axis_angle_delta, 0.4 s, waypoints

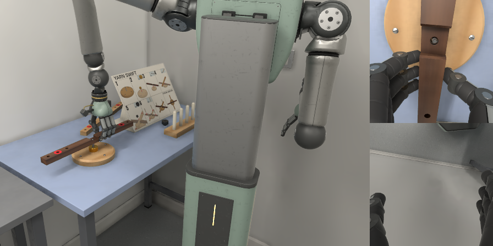R 366 -237 905, 1 0 -100, 0 100 0, 126, tips 0 -75 145, 23 74 147, 0 74 147, -23 74 147. L -23 528 912, -3 -1 -100, 24 97 -1, 25, tips 0 22 144, 23 -21 147, 0 -21 146, -23 -21 146. Base. Camera -1019 -167 1477, 87 30 -39, 34 -94 5

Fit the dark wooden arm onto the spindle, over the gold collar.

right position: 0.1 0.0 0.0; rotation: -0.13 0.98 0.18 0.4
left position: 0.0 0.0 -1.0; rotation: 0.02 0.12 -0.99 0.9; gripper: 1.0; thumb: 0.0 -3.2 -1.6; index: 0.0 2.0 -0.8; middle: 0.0 1.9 -0.7; ring: 0.0 1.8 -0.6
base: 0.0 0.0 0.0
